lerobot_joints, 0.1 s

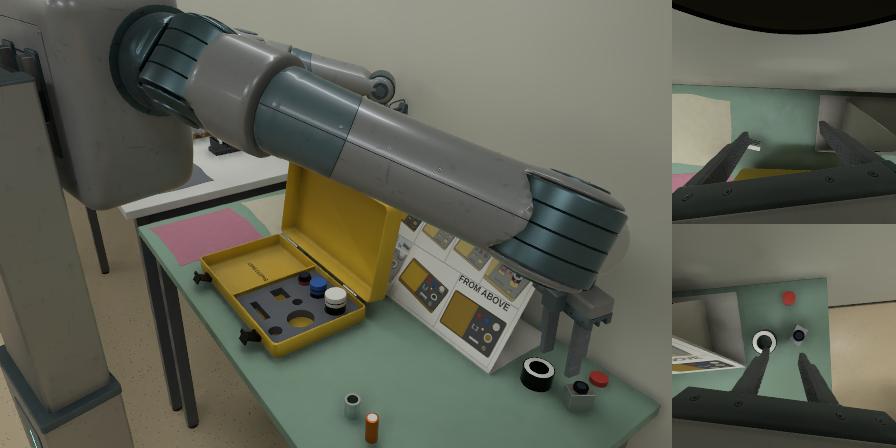R joints 48 72 -74 90 -107 63 -135, 522 -580 103, 7 -3 -100, -41 -91 0, 53. L joints 78 8 -95 58 83 -78 52, 722 28 176, 0 0 -100, 0 -100 0, 128. Torso joints 911. Base. Camera -258 -808 743, 62 63 -47, 71 -70 1
{"right_j1.pos": 48.3, "right_j2.pos": 71.8, "right_j3.pos": -73.7, "right_j4.pos": 89.6, "right_j5.pos": -106.6, "right_j6.pos": 63.0, "right_j7.pos": -135.3, "right_grip.pos": 41, "left_j1.pos": 77.7, "left_j2.pos": 8.1, "left_j3.pos": -95.2, "left_j4.pos": 58.3, "left_j5.pos": 83.1, "left_j6.pos": -77.7, "left_j7.pos": 51.6, "left_grip.pos": 100, "t1.pos": 911.5, "forward.pos": 0.0, "left.pos": 0.0, "turn_left.pos": 0.0}

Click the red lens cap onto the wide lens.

{"right_j1.pos": 51.5, "right_j2.pos": 65.8, "right_j3.pos": -73.9, "right_j4.pos": 76.0, "right_j5.pos": -104.6, "right_j6.pos": 62.8, "right_j7.pos": -141.5, "right_grip.pos": 41, "left_j1.pos": 77.8, "left_j2.pos": 8.0, "left_j3.pos": -95.2, "left_j4.pos": 58.3, "left_j5.pos": 83.1, "left_j6.pos": -77.7, "left_j7.pos": 51.5, "left_grip.pos": 100, "t1.pos": 911.3, "forward.pos": 0.0, "left.pos": 0.0, "turn_left.pos": 0.0}
